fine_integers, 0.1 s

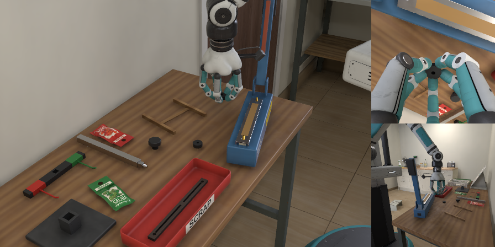R 441 333 122, 7 -9 -99, 4 100 -9, 21, tips 0 -17 145, 18 -6 146, 11 16 145, -11 15 145, -17 -5 146. Base. Camera -346 1079 731, 66 -52 -54, -63 -78 -3
44145,33343,12229,527,30678,-1354,2113,0,-1748,14540,1787,-596,14556,1080,1564,14543,-1146,1541,14532,-1745,-549,14560,0,0,0

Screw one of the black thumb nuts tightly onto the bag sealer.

42229,28572,13338,523,30647,-1490,650,0,-1089,14179,797,-239,13978,523,704,14077,-489,733,13975,-767,-264,14085,-3,-2,0
